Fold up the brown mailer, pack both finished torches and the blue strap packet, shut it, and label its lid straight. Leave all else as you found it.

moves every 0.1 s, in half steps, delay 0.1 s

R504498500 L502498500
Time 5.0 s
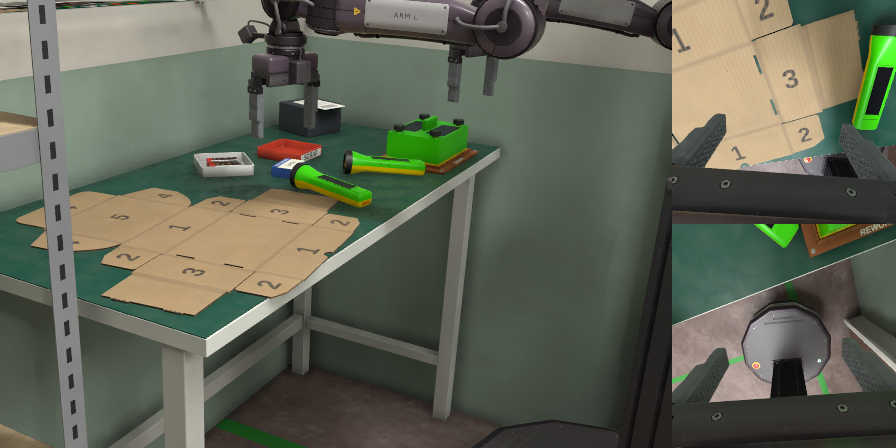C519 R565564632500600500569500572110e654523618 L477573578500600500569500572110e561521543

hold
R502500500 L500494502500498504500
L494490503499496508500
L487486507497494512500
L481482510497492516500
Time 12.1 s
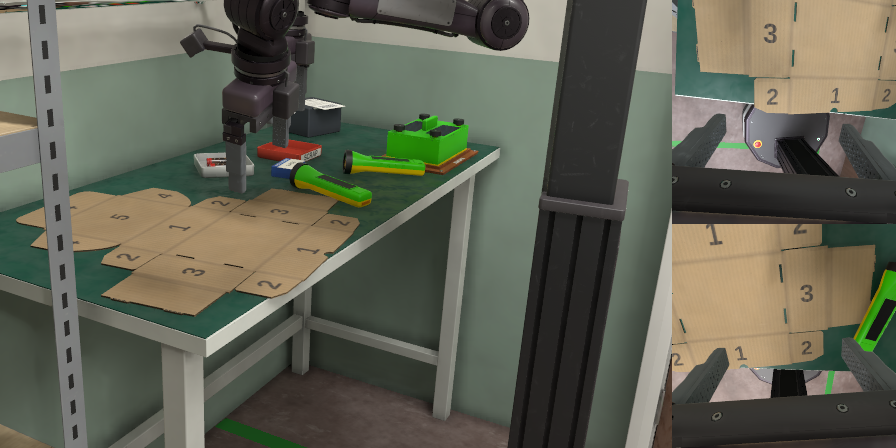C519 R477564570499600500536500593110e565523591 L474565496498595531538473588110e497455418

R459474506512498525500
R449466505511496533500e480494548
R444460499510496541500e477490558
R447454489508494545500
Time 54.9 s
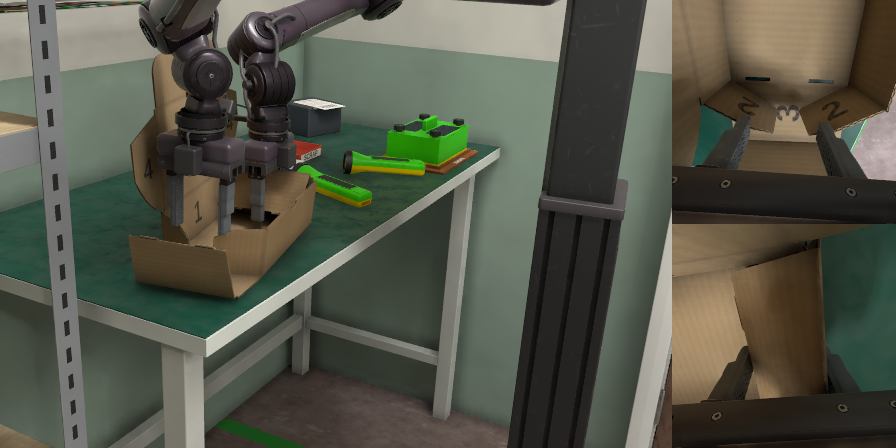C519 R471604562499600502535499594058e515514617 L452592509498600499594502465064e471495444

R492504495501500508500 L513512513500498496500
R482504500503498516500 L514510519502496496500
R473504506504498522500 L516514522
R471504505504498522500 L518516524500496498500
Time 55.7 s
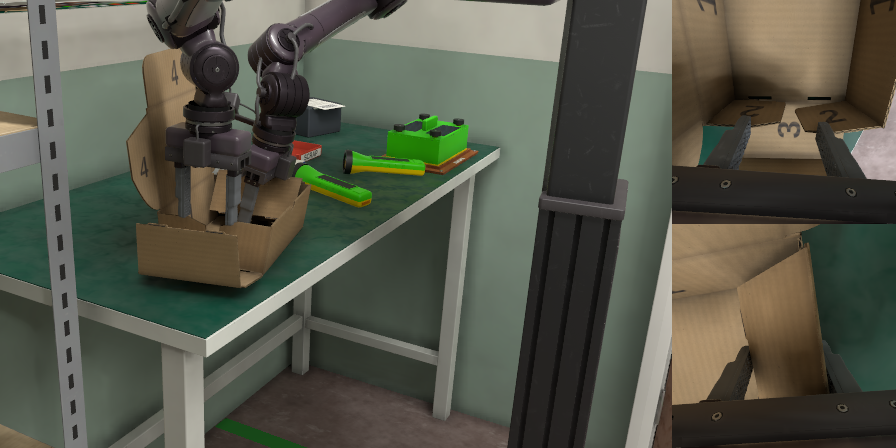C519 R464607565475597507530501595058e518514622 L454591517498600500595502470063e469497448

R483504507507500515500 L516528499
R489502505
hold
L515528493
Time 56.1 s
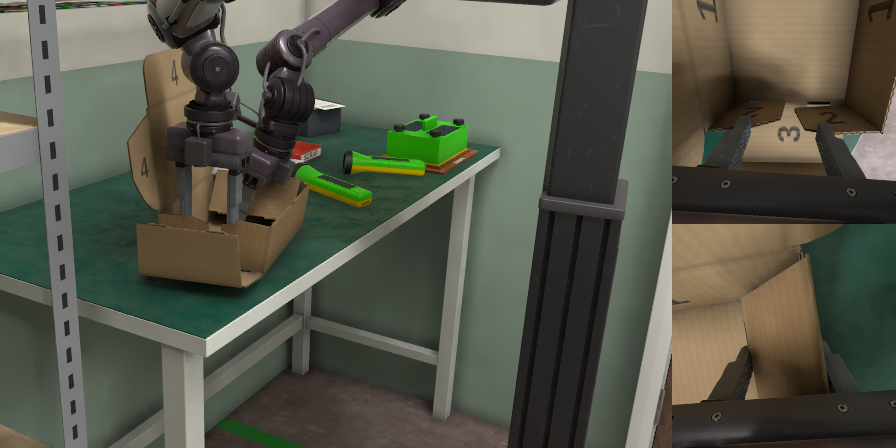C519 R462607565468594510529500596057e518513623 L454591517499600500595501470063e469497449

hold
R493500505502502502490 L515528493498500498492
R497502510502498502490 L514530495498498498500
R501502516500496502490 L514530495498494498500
R504502522500494500500e500486518 L514530497498492498500
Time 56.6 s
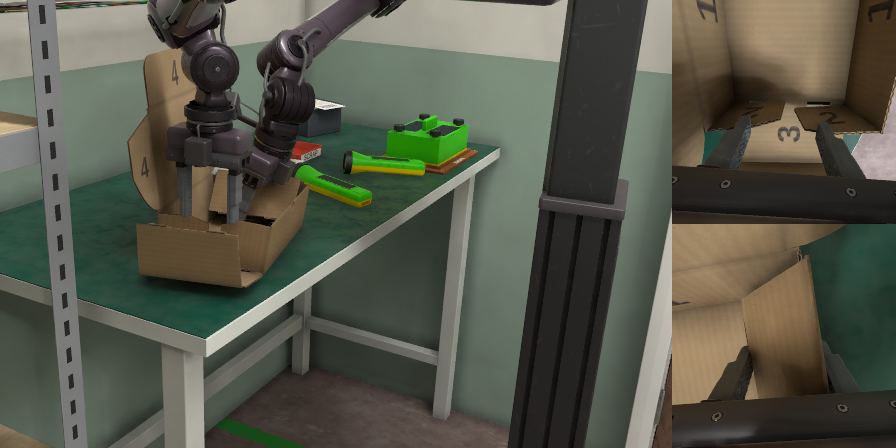C519 R462607566467594510529500596058e518513623 L454591518499600500595501470063e469497450

R508504527500492500500 L512526499500490500500
R507502529502494502460 L510528499500490500500
R508502527502494504460 L510528497498492500500
R504502520500496504460
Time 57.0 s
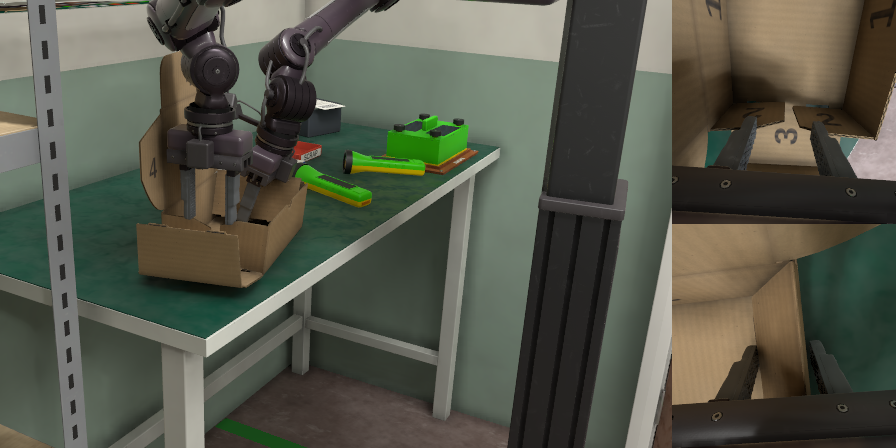C519 R463607569467594508524500597049e519510628 L455592518499600500597501476052e469498450

R503502514500500502460
R503502512502500502460
R503502514502500502472
hold
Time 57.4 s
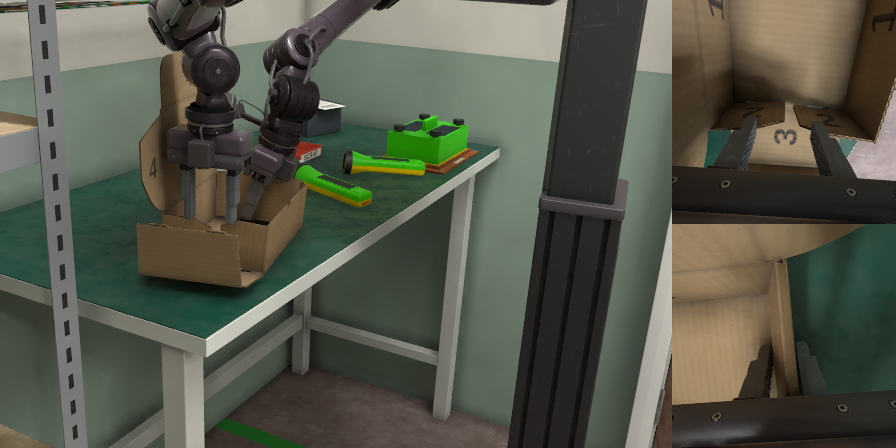C519 R464607570466594507523501597017e519510629 L455592518499600500597501477052e469498450

R501500506502500500500
hold
hold
R500500500500500500500 L500500500500500500500
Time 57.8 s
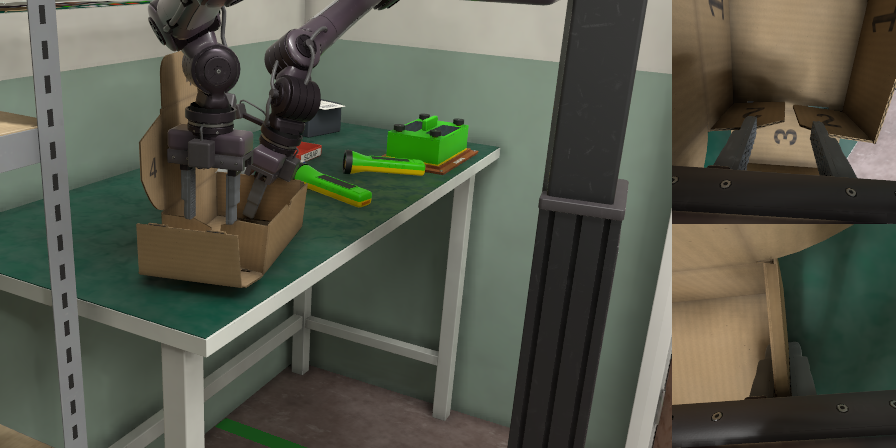C519 R464607571466594508522500597009e519510629 L455592518499600500597501477052e469498450

hold
hold
hold
hold
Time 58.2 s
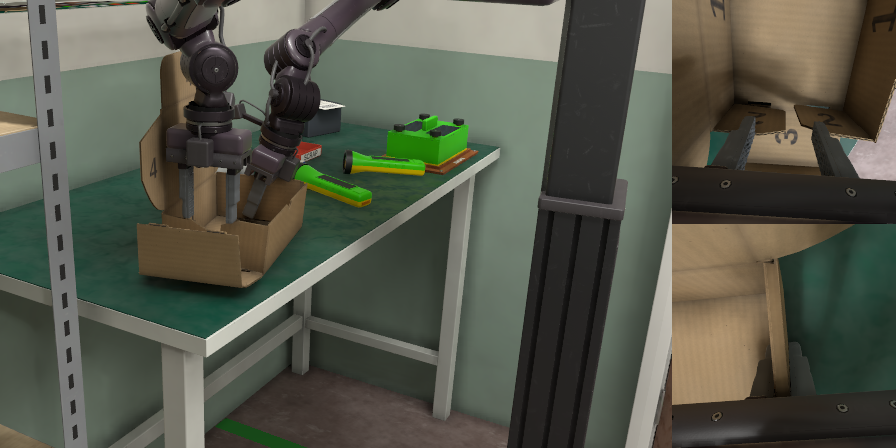C519 R464607571466594508522500598008e519510629 L454592518500600500597500477054e469498450

hold
L508516499
R500500500 L510528497500498500500
L511528495
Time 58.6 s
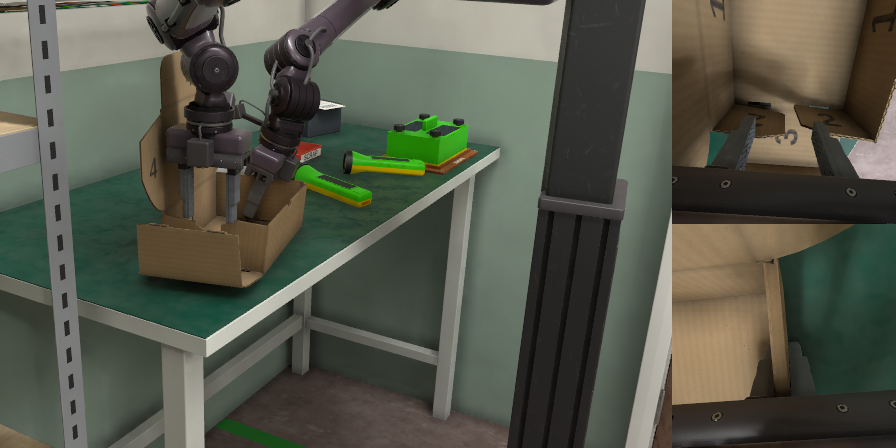C519 R464607571466594508522500598008e519510629 L454592518499600500597501477054e469498450

hold
hold
hold
R500508500500502502500 L509526495
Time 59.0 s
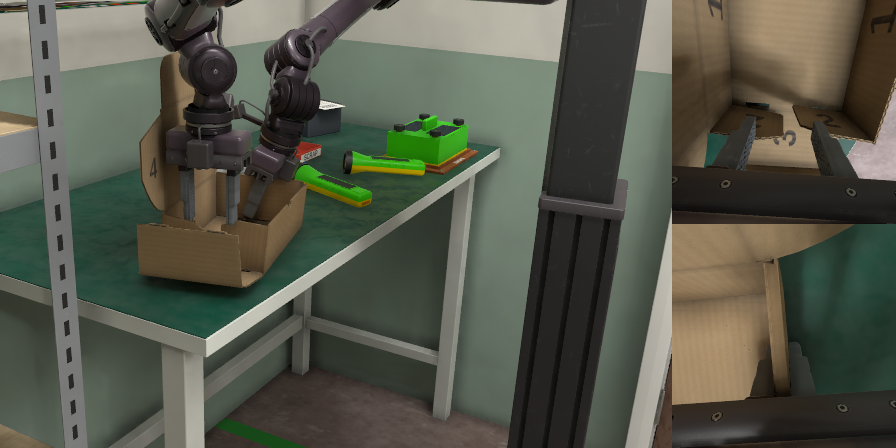C519 R464607571466594508522500598008e519510629 L455592518501600500598499478053e469498450

R500516500
R500524500500500504500
R500530500501500506500
R500530500
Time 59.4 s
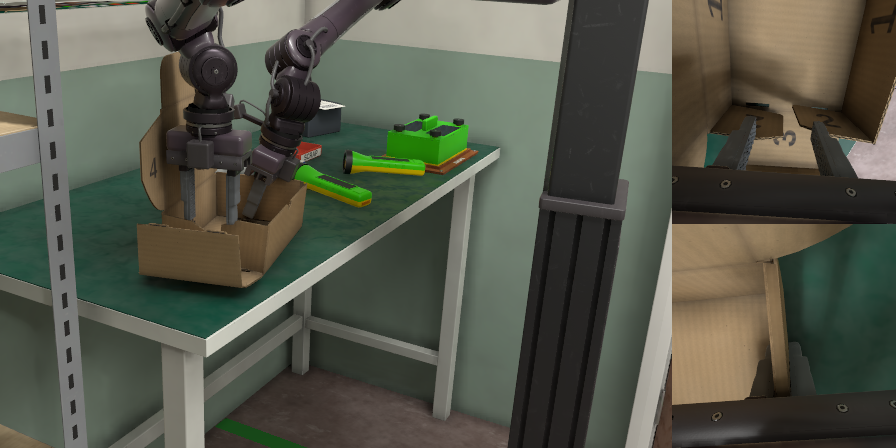C519 R464607571466594508522500598009e519510629 L455592518501600500598499478053e469498451

R500528500500502502500
R502516500
R502504500
R502502500
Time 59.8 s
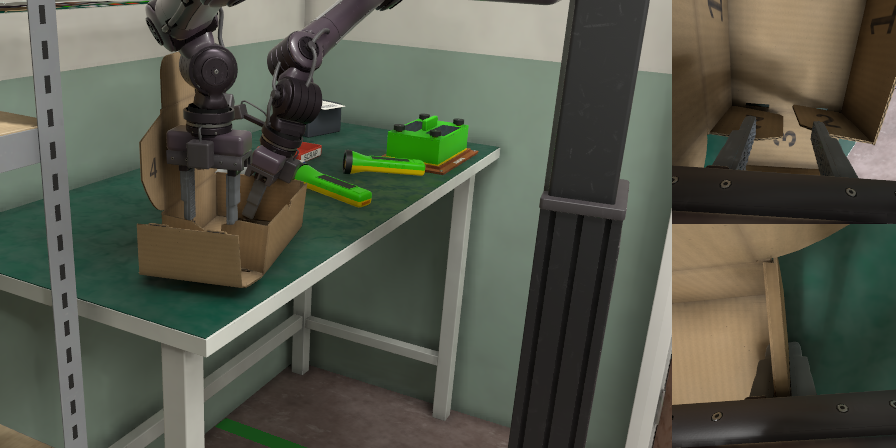C519 R463608571465593508522500598008e520511629 L455592518501600500598499478054e469499451

hold
hold
R500500502500500504510
R500498504501500506505
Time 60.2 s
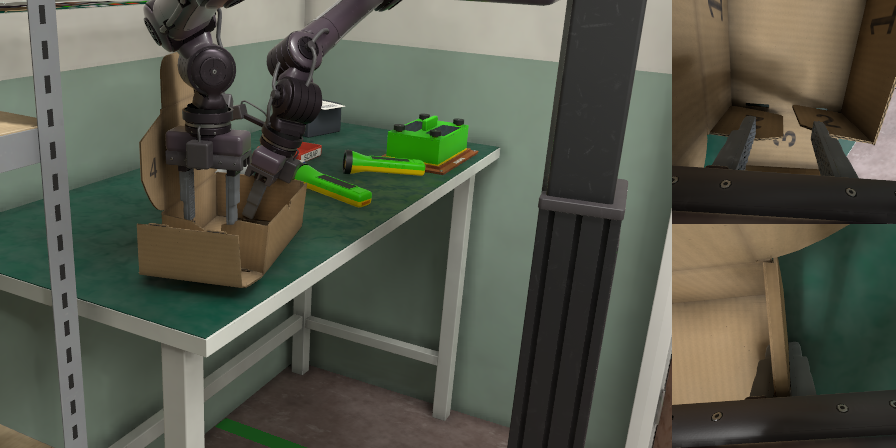C519 R463608571465593508522500598008e520511629 L455592518502600500598498478053e469499451

R497496508501500510500
R495496510503502514500
R495504510503500514500
R497516508503500510500
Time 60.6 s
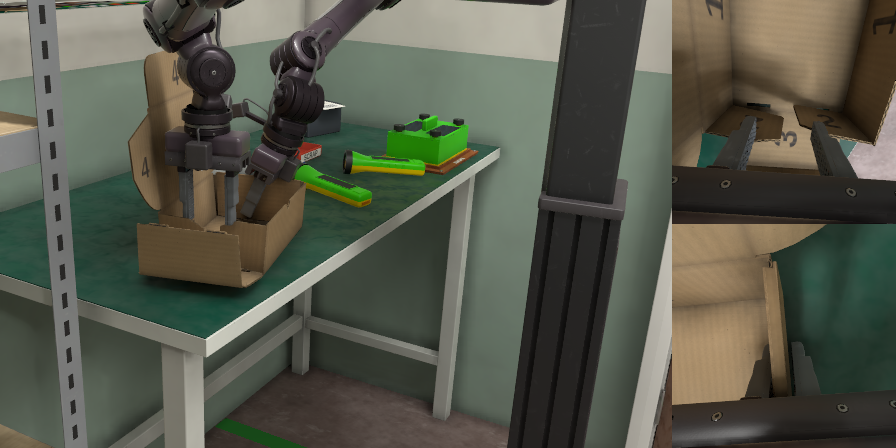C519 R463607571460591509523500597014e520510630 L454593518501600500598499479053e469499451

R499522508
R501528508501500506500
R501528508e493498493
hold
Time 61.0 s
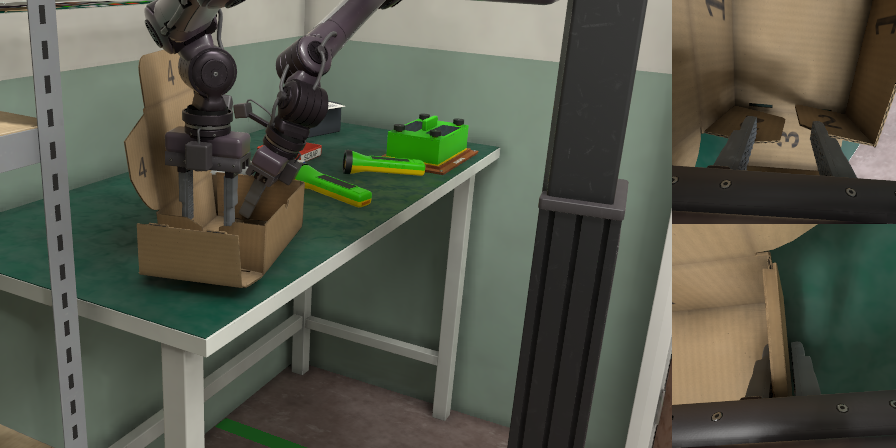C519 R462607571457590508522502597014e520509631 L454593519499600501598501478052e469499450

R501518508504500502500
R501510506504500502500
R502502502502500500500
R504496498502500498500
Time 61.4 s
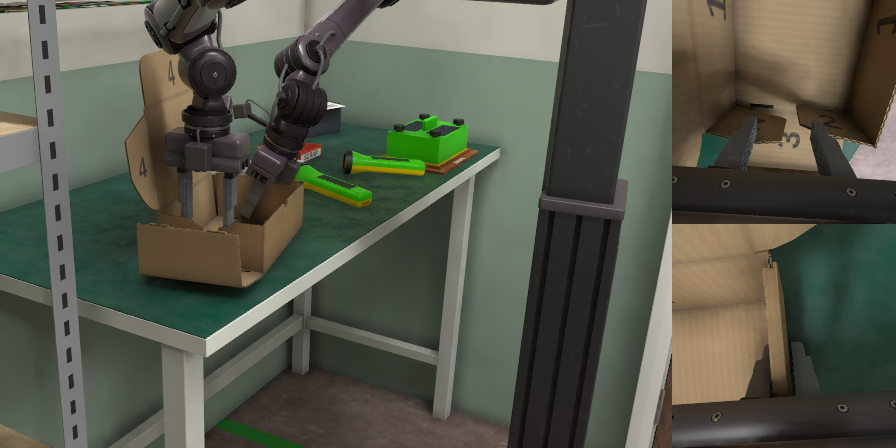C519 R462607571459591508522501597014e520509630 L453593519499600501598501478052e469499450

R502496498502500500500
hold
hold
R504498502500500500496
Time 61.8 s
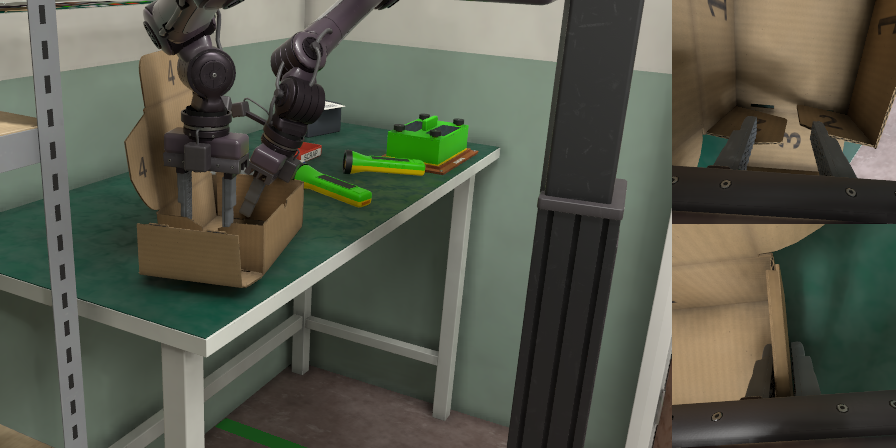C519 R462607571460591509522500597014e520510630 L453593519499600501598501479052e469499450

R506498505500500498500
R506500505500500498496
R504500504
hold
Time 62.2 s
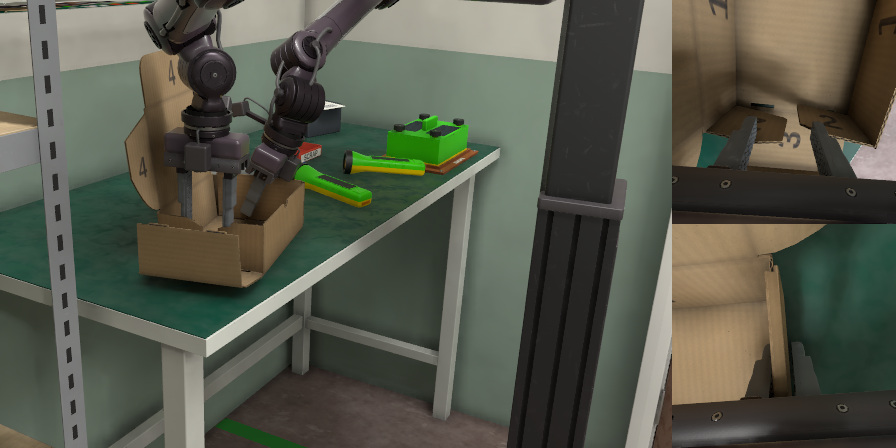C519 R463606571461592508522501598014e520510631 L453593519499600501598501479052e469499450

R504500504502500500497
hold
R502502504
R501510506
R501518508502500504500
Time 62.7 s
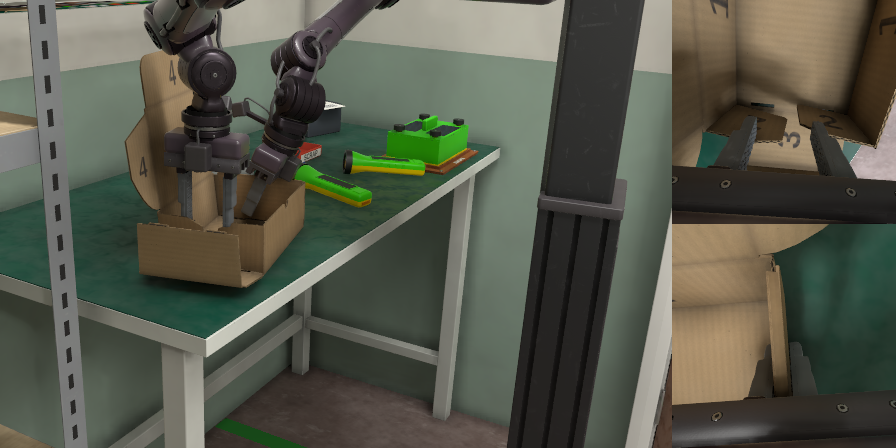C519 R463607571461592508522500598010e520510630 L453593519499600501598501479052e469499450

R501524510501500506497
R501530512501500506500
R501532512
hold
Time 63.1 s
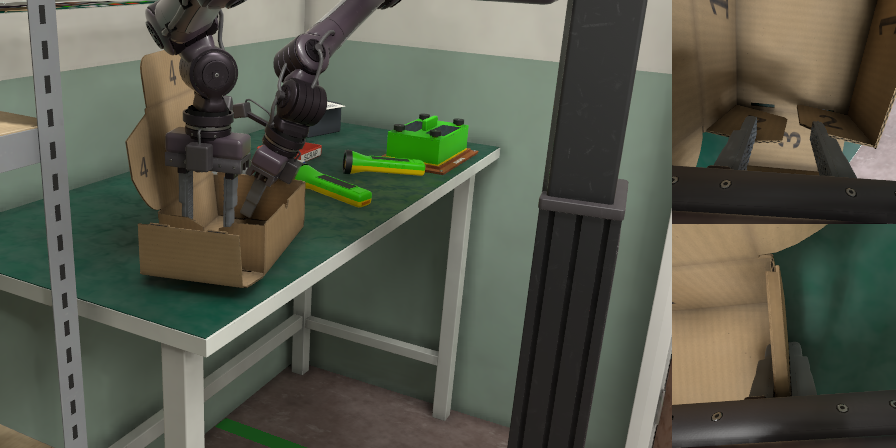C519 R462607571459591509522500598009e520510630 L454593518499600501598502479052e469499450

hold
R503528510
R503522508500500502500
R504514504500500500500
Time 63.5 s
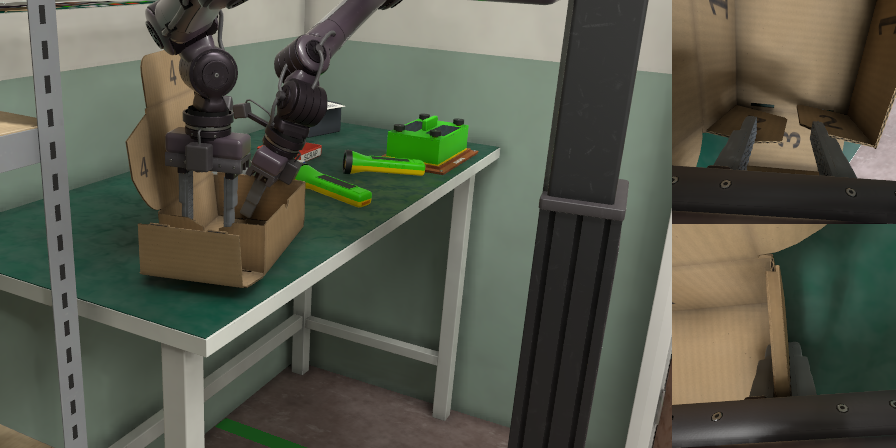C519 R462607571459591509522500598009e521510630 L454593519499600501598501479052e469499450

R504508502500500498500
R502502498
R502500498
hold
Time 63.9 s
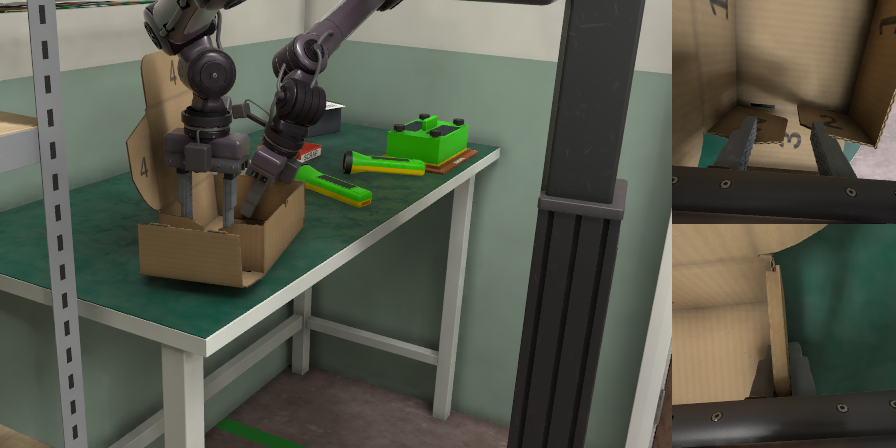C519 R463607571460591509522500598009e521510630 L453594519500600501598501479052e469499450

hold
R502498502500500502505
R502496504500500504500e496492504
R499494506501502506500e493490505
R497492510501502508500
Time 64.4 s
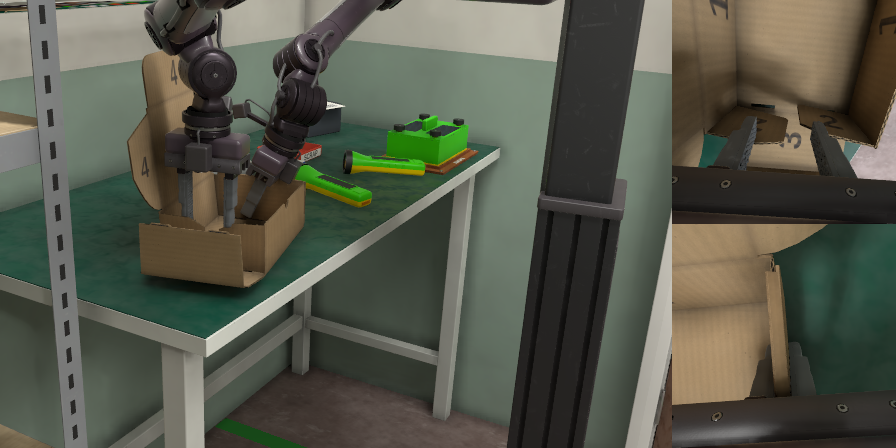C519 R463607571460591509522500598009e520510630 L454593519499600501598501479052e469499450

R499496510501500508500
R497498510501500508500
R499498514501500506500
R499502514502500504500
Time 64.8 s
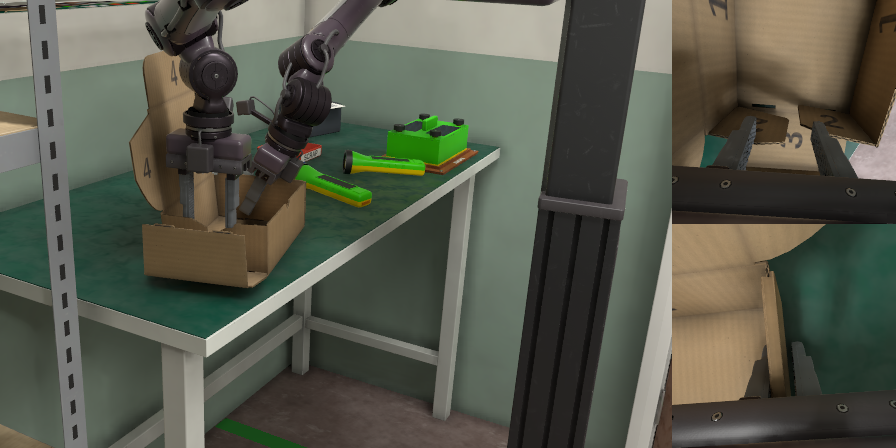C519 R462606572455589509522501598015e520508632 L454594518500600501598500479053e469499450

R499510514504500504500
R499520514
R499530514502502504500
R499534514
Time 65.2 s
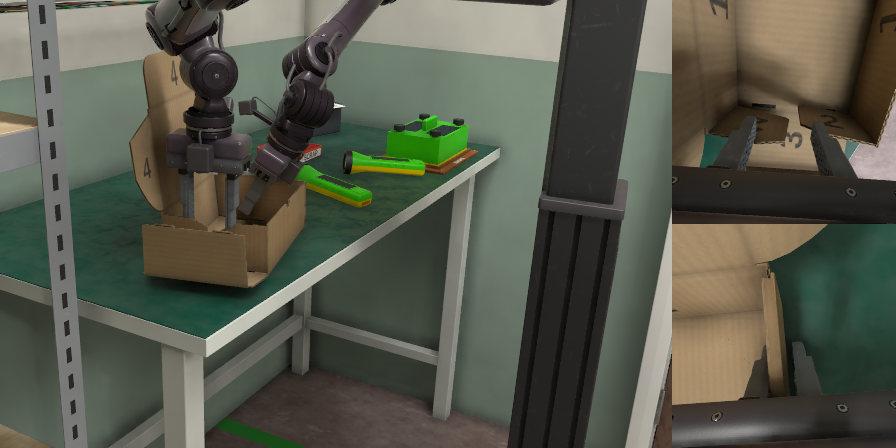C519 R462606572453588510522501598015e520508632 L454594518499600501598501479053e469499450

R501534516
hold
hold
R499514508508502499511
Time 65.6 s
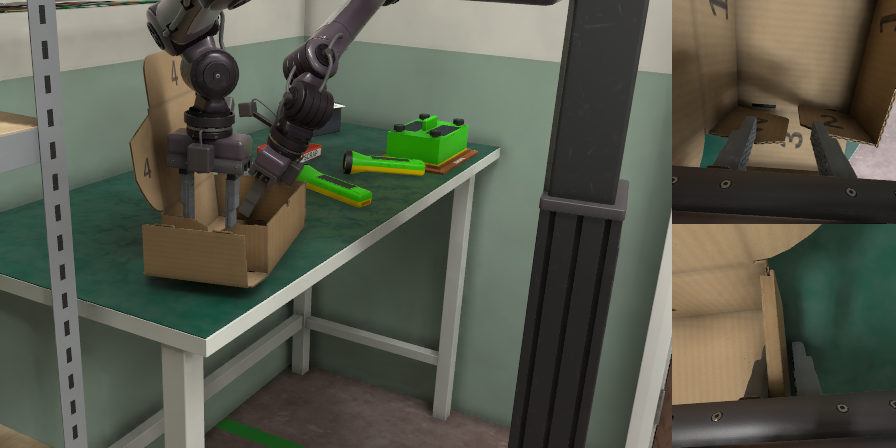C519 R462607572454588509522502598015e520509632 L454594518499600501598501479053e469499451

R500500504515502493500
R498498500515502493500
R500500502515502493500
R504502502511502491500e490508473
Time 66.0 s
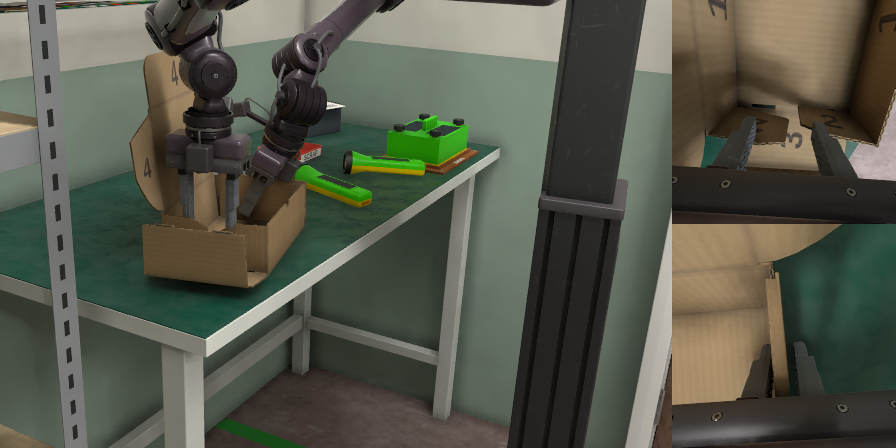C519 R462606572460591515522493597026e520512627 L454594518500600500598500478053e469499450

R507504507505502490500
R509502513503502494500
R508502519
R505502516
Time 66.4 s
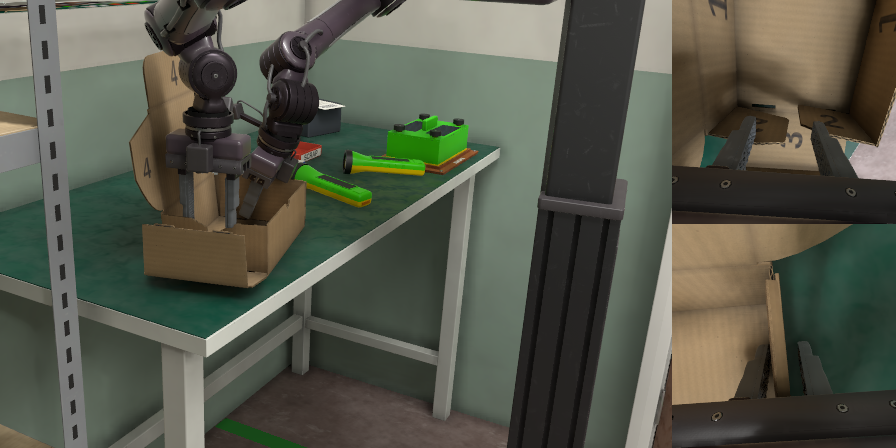C519 R463607573466592519522488597027e519513625 L454594518500600500598500479053e469499450

hold
R501510512503500506500
R499520512505498511500
R501528512505498512500
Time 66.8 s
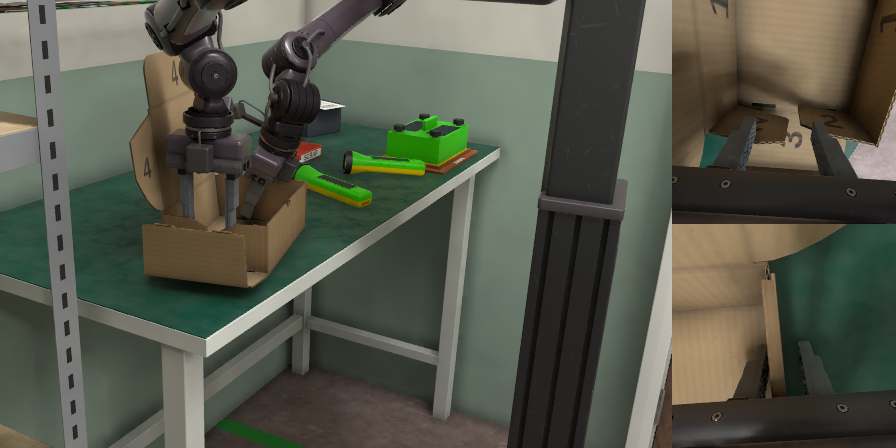C519 R463607573464592518522489597028e520512627 L454594518500600501598500479053e469499450

R501532512507500513500
R505534514
hold
hold
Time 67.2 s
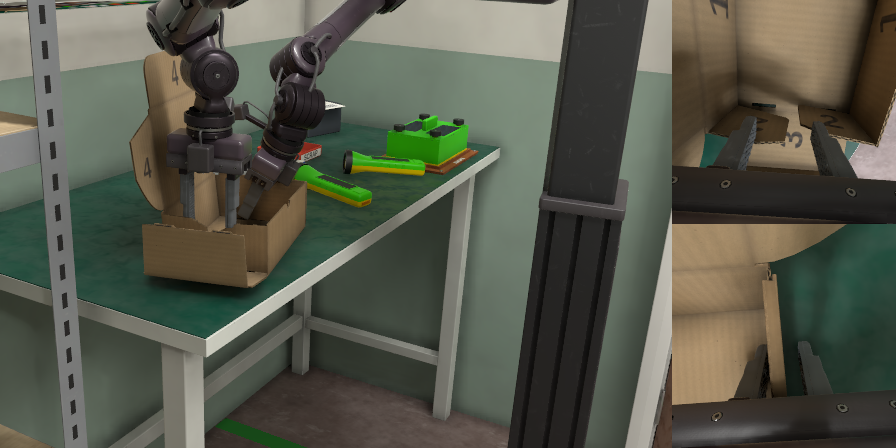C519 R462607573460590518522490597026e520512627 L454594518499600501598501479053e469499450

L512498501
L515484509498500500500
L523492536
L521512560
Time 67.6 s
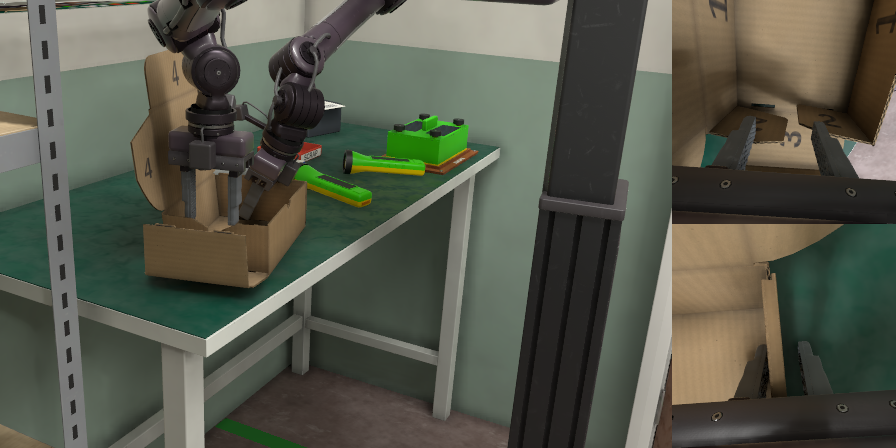C519 R462608573460590518522490597027e520512627 L456592520500600500598500479055e468500453

L514544549
L508566527500498502500
R505532512507500509500 L505564511
L501550506
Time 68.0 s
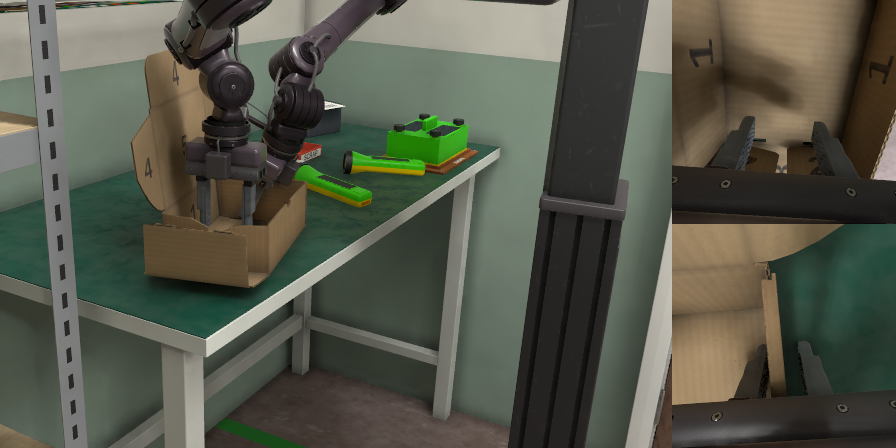C519 R462608573461590518522490597027e520512627 L459601528499600500598500479055e468505460

R500500502500500500500 L502492500500500500500
L502472500
hold
hold
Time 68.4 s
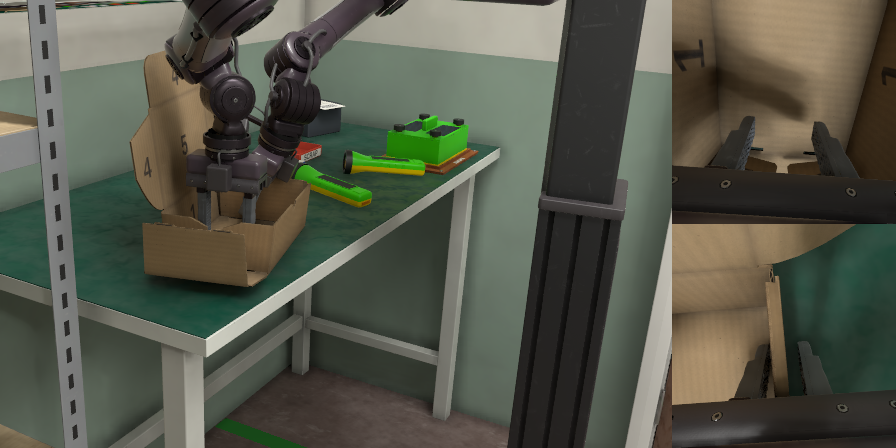C519 R462607573463592517521491597026e521513627 L459603529499600500598501480055e469507460

hold
R500506502504498498500 L502516502
R500506502507498491500 L502532504
R498506504507500489500 L502530504500500498500
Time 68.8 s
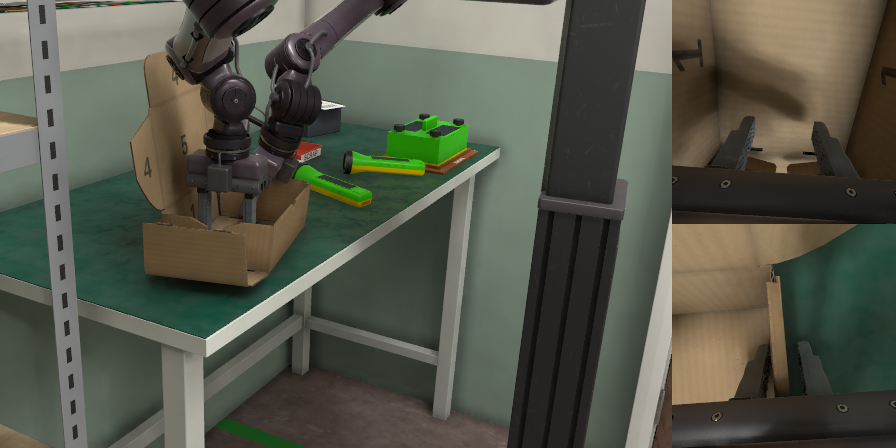C519 R462607574463591518521489597026e520513627 L459605529499600500598501479055e469507461

R496506504507502489500 L500524502
R497506506505502492500 L500524500
R501504506 L502524500
R503502512 L504524500
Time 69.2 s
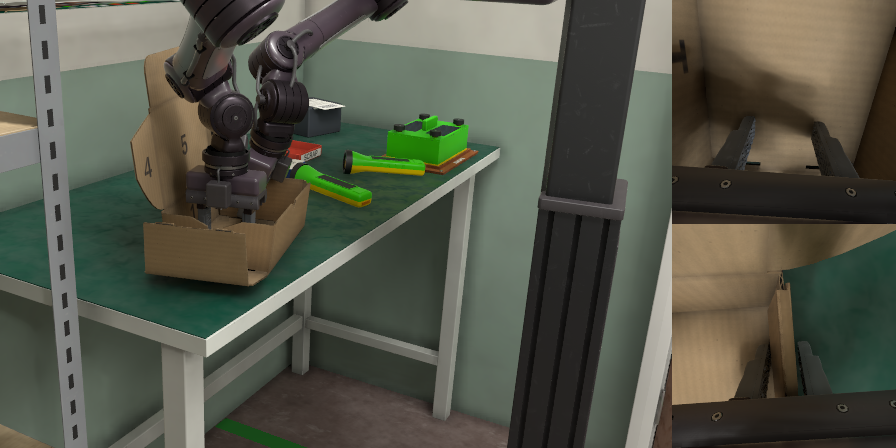C519 R461608574471593522520484597026e519514622 L459610529500600500598500479054e470509462

R504502518
R504504522
R506504527
hold
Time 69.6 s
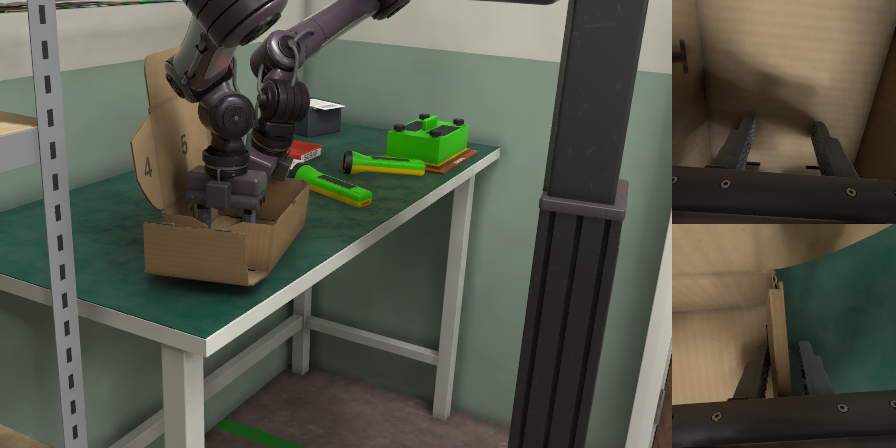C519 R462608575471593521520485597028e519514623 L459610529500600500598500479054e470509463

R504504524
R504504524504500498508
hold
hold
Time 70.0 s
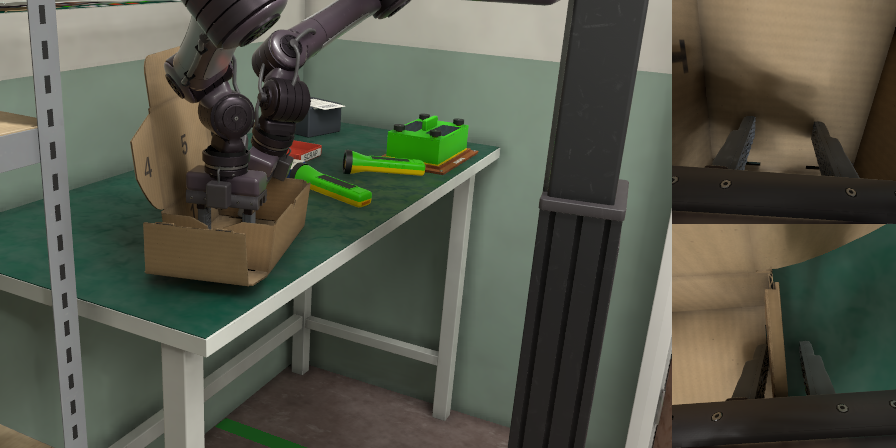C519 R462608575471594519520486597029e520514624 L459610529500600500598500479054e470509463

hold
hold
hold
hold
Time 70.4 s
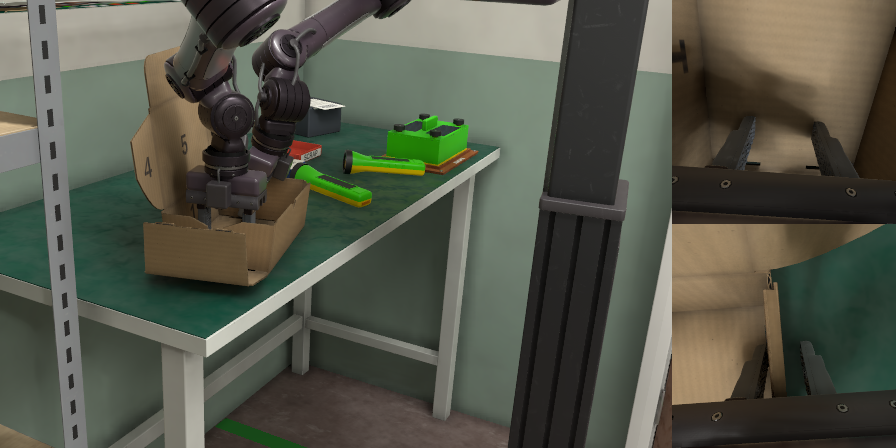C519 R462608575471594519520486597031e520514624 L459610529500600500598500479054e470509463

R504512522507500509500
R504518520507498517500
R504526520506498521500
R506530521508498521500
